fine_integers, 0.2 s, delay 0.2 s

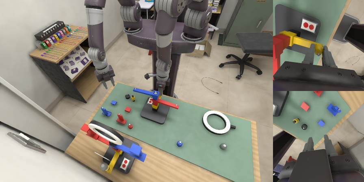R 436 -190 196, 0 0 -100, 76 -65 0, 36. L 306 91 96, 5 -2 -100, -99 -15 -4, 26. Base. Camera 809 227 765, -53 -33 -78, -41 90 -11
43647,-18986,19635,28510,13158,-43,3607,30595,9065,9609,-23672,20399,-776,2644,0,0,0

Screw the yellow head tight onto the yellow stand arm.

43678,-18986,19622,28512,13159,-44,3607,30655,8988,9600,-11911,28708,-671,0,-5,14,2
